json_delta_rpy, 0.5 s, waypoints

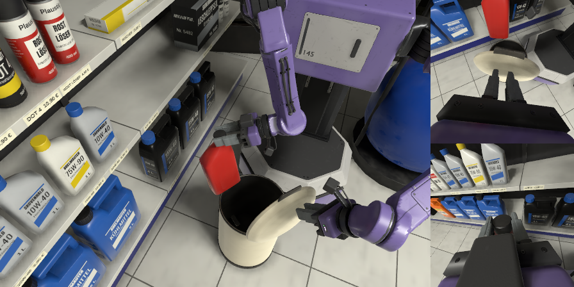R 426 -229 626, 33 -87 -36, -94 -33 -7, 39. L 560 66 612, -30 -59 -75, -83 55 -9, 19. Camera 969 -9 1292, -59 -25 -77, -40 92 1

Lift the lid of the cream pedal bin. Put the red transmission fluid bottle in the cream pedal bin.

{"right": {"position": {"x": 6.3, "y": 58.4, "z": -116.2}, "rotation": {"roll": 11.6, "pitch": 5.2, "yaw": 0.5}, "grip": 0.32}, "left": {"position": {"x": -1.1, "y": 0.3, "z": -0.2}}}
